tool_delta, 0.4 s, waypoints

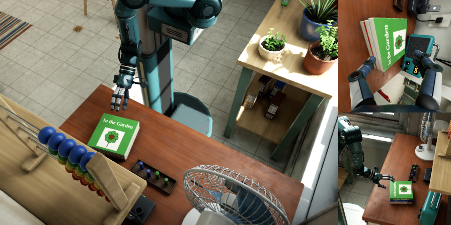R -207 819 583, -22 59 -78, -16 -81 -57, 76, tips 0 -46 122, 10 44 123, -10 44 124. Camera 927, -2 83 56, 100 3 0

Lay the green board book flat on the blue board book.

R501535445500500500503t500498500i500502500m500502500
